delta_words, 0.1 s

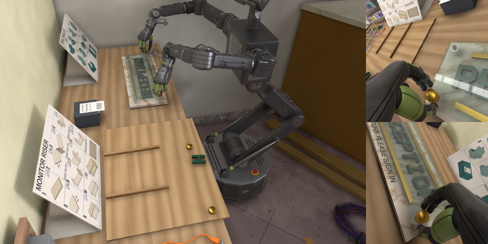R -215 916 1779, 0 100 1, -60 1 -80, 30, tips 14 24 124, 24 69 126, 7 69 126, -10 40 66, -22 39 60. L -108 917 1316, 0 100 0, 44 0 90, 30, tips 15 -24 125, 24 -69 125, 7 -70 125, -10 -40 66, -21 -39 60. Base. Camera 984, 1 65 76, 100 -1 0

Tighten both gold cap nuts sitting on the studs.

R right 0 ccw 24 open 1t500501500i500500500m500499500r500500500l500500500 L left 1 ccw 23t500500500i500500500m500500500r500500500l500500499
